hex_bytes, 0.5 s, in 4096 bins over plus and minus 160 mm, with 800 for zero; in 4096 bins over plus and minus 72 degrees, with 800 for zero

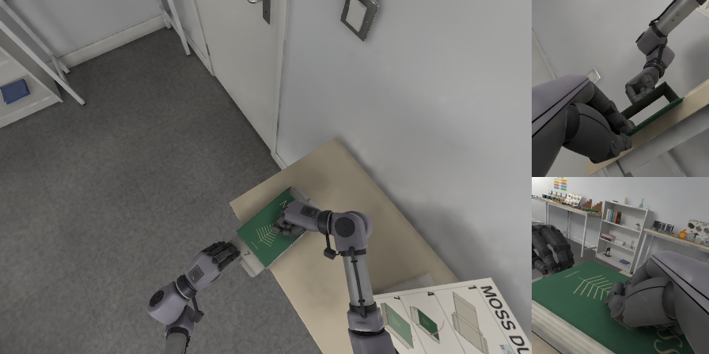R 40 770 136, -49 86 -17, -75 -31 58, 0, tips 34 66 101, 22 42 64, 5 40 64, -11 38 58, -27 36 54. L -91 786 66, 65 53 56, -40 85 -34, 0, tips 15 -40 124, 21 -52 126, 5 -53 124, -11 -51 122, -28 -49 110. Base. Head -8 69. Camera 792, 0 93 36, 100 0 0

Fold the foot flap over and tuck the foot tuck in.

800800800800800800FFF8008008008008008008008008007FF7F180A7FE7F280B8077FB7F27C7800801FFF7FD80F8048008008008008008008008007F1800800800800800800800800
